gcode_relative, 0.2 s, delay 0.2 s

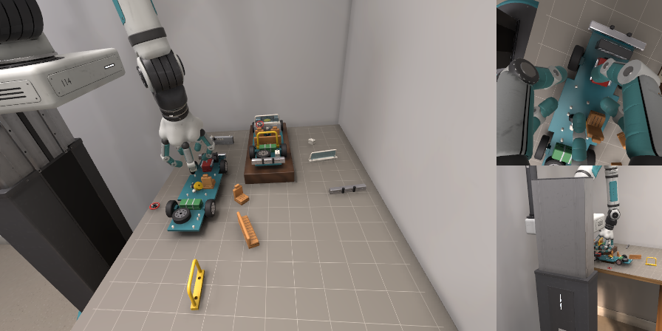R 375 -13 95, -7 31 -95, 78 -58 -24, 56, tips 0 -36 147, 34 -12 146, 21 29 146, -21 30 146, -34 -11 146. Base. Camera 571 -560 406, -6 84 -55, 99 0 -11

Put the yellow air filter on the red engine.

G91 G1 X-1.3 Y-19.9 Z-4.2 A-2.5 B-2.2 C10.5 S56.5
